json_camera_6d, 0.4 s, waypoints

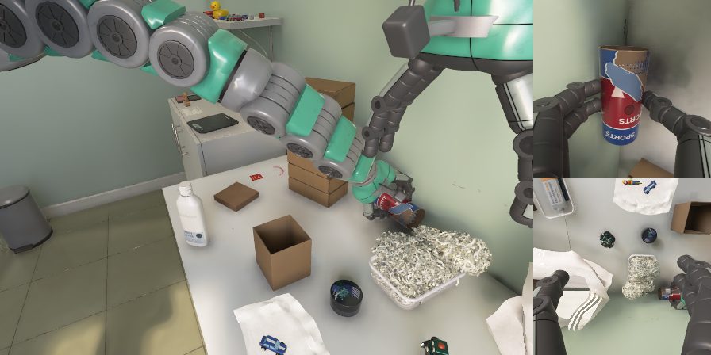R 156 -10 262, 6 85 52, -49 -43 76, 122, tips 0 -70 146, 12 69 147, -12 69 147. L 287 58 650, 66 44 60, -62 78 11, 42, tips 0 30 145, 12 -29 147, -12 -29 147. Camera 458, -6 -85 -52
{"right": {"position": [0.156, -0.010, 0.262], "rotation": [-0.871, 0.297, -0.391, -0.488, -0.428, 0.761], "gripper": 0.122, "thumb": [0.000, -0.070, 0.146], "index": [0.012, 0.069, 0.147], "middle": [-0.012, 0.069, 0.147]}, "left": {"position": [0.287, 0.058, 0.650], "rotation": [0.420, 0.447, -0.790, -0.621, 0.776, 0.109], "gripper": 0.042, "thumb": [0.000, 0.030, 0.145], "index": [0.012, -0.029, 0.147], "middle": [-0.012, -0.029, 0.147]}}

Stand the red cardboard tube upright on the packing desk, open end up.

{"right": {"position": [0.156, -0.010, 0.262], "rotation": [-0.871, 0.297, -0.391, -0.488, -0.428, 0.761], "gripper": 0.110, "thumb": [0.000, -0.061, 0.147], "index": [0.012, 0.062, 0.148], "middle": [-0.012, 0.062, 0.148]}, "left": {"position": [0.249, 0.008, 0.601], "rotation": [0.413, 0.415, -0.811, -0.620, 0.781, 0.083], "gripper": 0.027, "thumb": [0.000, 0.014, 0.141], "index": [0.012, -0.016, 0.144], "middle": [-0.012, -0.016, 0.144]}}
